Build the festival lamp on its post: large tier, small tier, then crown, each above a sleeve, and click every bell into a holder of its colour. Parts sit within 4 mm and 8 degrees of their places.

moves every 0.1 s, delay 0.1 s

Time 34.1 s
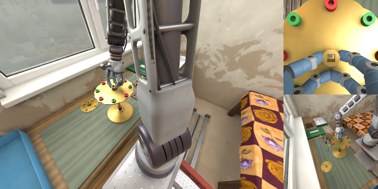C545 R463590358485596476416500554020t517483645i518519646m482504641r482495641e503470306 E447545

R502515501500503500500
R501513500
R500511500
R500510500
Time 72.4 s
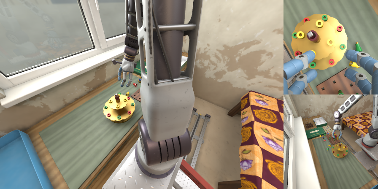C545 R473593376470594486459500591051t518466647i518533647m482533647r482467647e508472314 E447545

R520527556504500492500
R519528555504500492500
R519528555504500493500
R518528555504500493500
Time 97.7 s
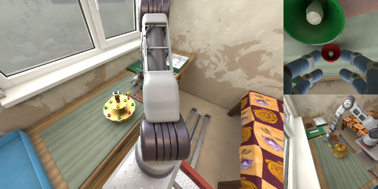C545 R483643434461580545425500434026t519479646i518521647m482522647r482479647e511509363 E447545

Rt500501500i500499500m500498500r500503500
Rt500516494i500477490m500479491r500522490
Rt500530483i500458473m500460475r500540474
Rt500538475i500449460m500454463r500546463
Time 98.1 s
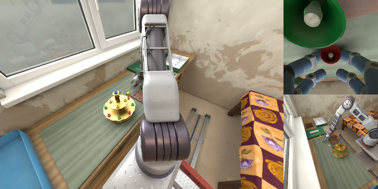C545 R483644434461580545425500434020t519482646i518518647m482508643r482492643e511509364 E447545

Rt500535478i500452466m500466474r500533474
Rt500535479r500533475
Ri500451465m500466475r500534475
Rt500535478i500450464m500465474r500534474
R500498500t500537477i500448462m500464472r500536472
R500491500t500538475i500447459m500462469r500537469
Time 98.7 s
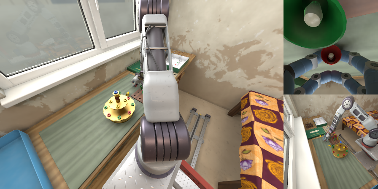C545 R483644434461580545425500434018t519484645i518518646m482505641r482496641e511509363 E447545

R500481500
R500465500m500462468
R499451500r500538469
R500441500
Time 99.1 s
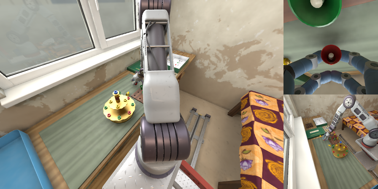C545 R483633434461580546425500434018t519484645i518518646m482505641r482496641e511500356 E447545

R499438499501500499500
R496437492505498495500
R491440483510495490500
R485448470511493486500
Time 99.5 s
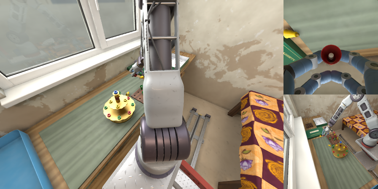C545 R483611433462580548425504434018t519484645i518518646m482505641r482496641e511488344 E447545

R481458459510491484500
R476470450508489483500
R475479446507488482500
R474486444506486481500
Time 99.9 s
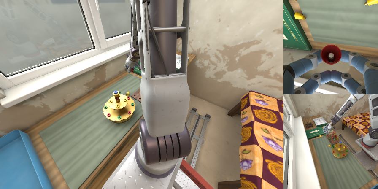C545 R475592415474579556440532427018t519484645i518518646m482505641r482496641e506473315 E447545

R475490444505485480500
R475494446504484480500
R477495447503484480500
R478495449502484481500
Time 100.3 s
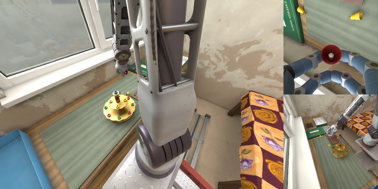C545 R465587393485580558468551420018t519484645i518518646m482505641r482496641e505468298 E447545

R479494451502483482500
R480495453502482482500
R481495453502482482500
R481497454501482482500
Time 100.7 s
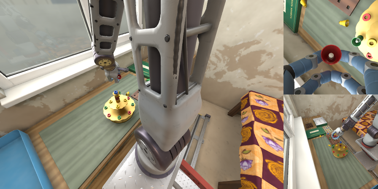C545 R457585373492581558502559419018t519484645i518518646m482505641r482496641e507466287 E447545

R481498454500482482500
R482503455500482482500
R483508455499481481500
R484517458498482479500
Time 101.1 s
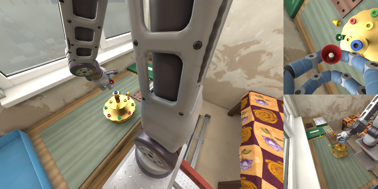C545 R450585354498581559537555425017t519485645i518518646m482505641r482496641e507466283 E447545

R485524461497483476500
R486535467496485473500
R490542474495487471500
R493549483495491471500
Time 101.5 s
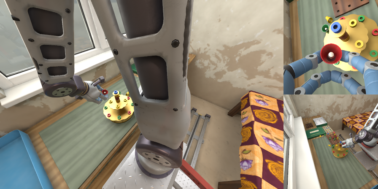C545 R445594340511581557566537435017t519485645i518518646m482505641r482496641e493468285 E447545

R497548490495494473500
R498540496496497479500
R500527499497498487500
R500513500499499494500
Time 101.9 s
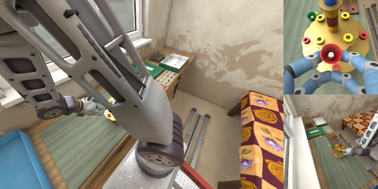C545 R444612334536576555580505441017t519485645i518518646m482505641r482496641e464480290 E447545

R500505500
hold
hold
R500507498499500500500
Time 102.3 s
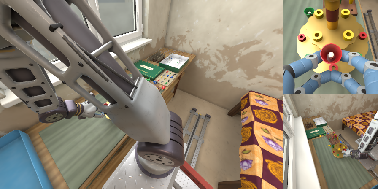C545 R444616334539574554581500441017t519485645i518518646m482505641r482496641e459484291 E447545

R500515496
R499518495499500500500
R500516495499500501500
R500514497
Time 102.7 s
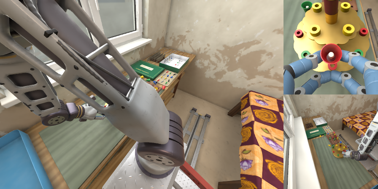C545 R444621333539575553581499442017t519485645i518518646m482505641r482496641e454487291 E447545

R500512499
R500510500
R500509500
R500508500
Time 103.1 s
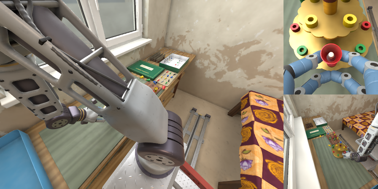C545 R444626332539575553581499441017t519485645i518518646m482505641r482496641e450490292 E447545

R500506500
hold
R500501500
hold
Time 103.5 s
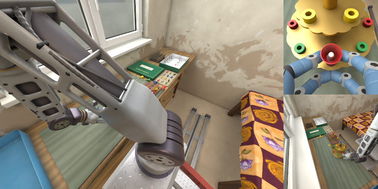C545 R444628332539575553581500441017t519485645i518518646m482505641r482496641e449491292 E447545

hold
R500504500
R500508500
R500510500
R500509500i501447459
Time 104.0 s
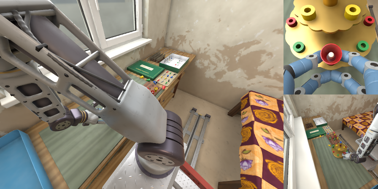C545 R444630332539575553581500442017t519485645i518518646m482505641r482496641e447493292 E447545

R500509500
R501510500
hold
hold
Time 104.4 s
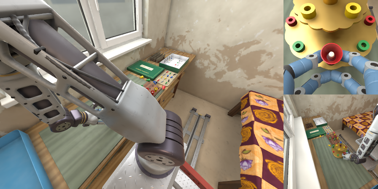C545 R444631332539574554581500442017t520485644i518518645m482505641r482496641e446494292 E447545

hold
R501503500498501501500t499529483i500456473m500469478r500530478
R502499501t499511496i500483494m500488494r500512494
R502499501t500499500i500499500m500499500r500501500
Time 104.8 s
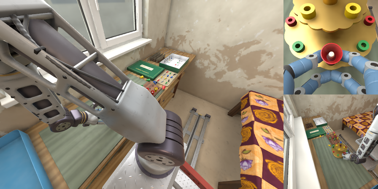C545 R444630332539575553581499441018t520484645i518518646m482505642r482496641e447493293 E447545

Ri500500501m500500499r500499500
Ri500501500m500500499
Rt500501499m500500499r500500499
Rt500498500i500502500m500502500r500499500
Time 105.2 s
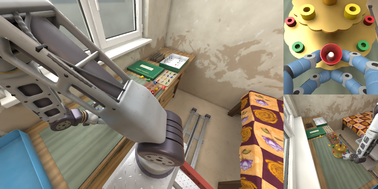C545 R444630332539576553581499441022t520482645i518520646m482507642r482493642e447493293 E447545

Rt500493501i500506500m500510502r500490502
Rt499490501i500507499m500514503r500486503
Rt499492501i500504500m500514504r500485504
Rt499497501m500510503r500489503
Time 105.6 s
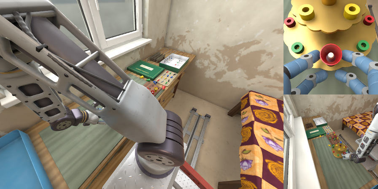C545 R444630332539576552581499441036t519474646i518526646m482519645r482482644e447493293 E447545

R500495500t499501501m500506502
R500487500r500496501
R500473500t499500500m500503500r500497500
R499457501499501500500t500499500i500501500m500502500r500498500
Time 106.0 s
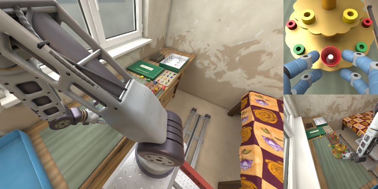C545 R445625332539576552581499441036t518474647i518526646m482525646r482475646e452489292 E447545

R502444504498504501500
R506439509497507503500
R512440516496509504500
R519443524496511504500
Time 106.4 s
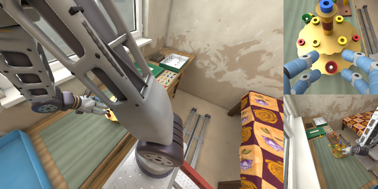C545 R447602336540579546576500435037t518473647i518527646m482526646r482474646e474475291 E447545

R527451532496512504500
R533460538496512505500
R538472543495513505500
R541485547495514505500
